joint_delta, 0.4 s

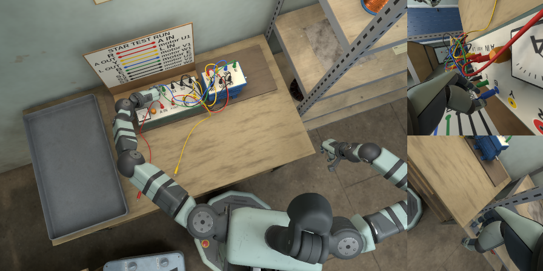R joints 118 65 54 127 58 6 -63, 383 -256 971, -28 -17 -94, 81 49 -33, 17, tips 13 18 104, 13 60 105, 5 36 63, -8 34 56. L joints 93 63 38 54 -21 -42 -142, 593 492 957, 72 12 -69, -17 99 0, 8, tips 13 -25 105, 13 -54 106, 6 -36 62, -8 -34 55. Torso joints 814. Base. Camera 96 211 2268, 24 3 -97, 11 -99 0

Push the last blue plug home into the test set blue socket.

R500500500500500500500501t500500500i500500500m501500500r500500500 L495496505492499497503501t500501500i499500500m500500500r500500500 B500500500
